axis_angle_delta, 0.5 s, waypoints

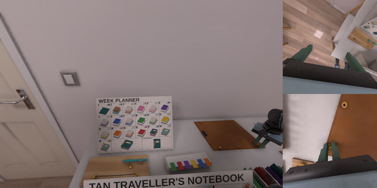R 345 -783 18, 1 0 -100, 96 27 1, 13. L 451 345 350, 0 0 -100, 0 -100 0, 110. Base. Camera 188 -28 565, 83 -27 -49, -31 -95 0

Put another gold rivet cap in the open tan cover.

right position: 0.0 0.0 -0.7; gripper: 0.0
left position: 0.0 0.0 0.0
base: 0.0 0.0 0.0
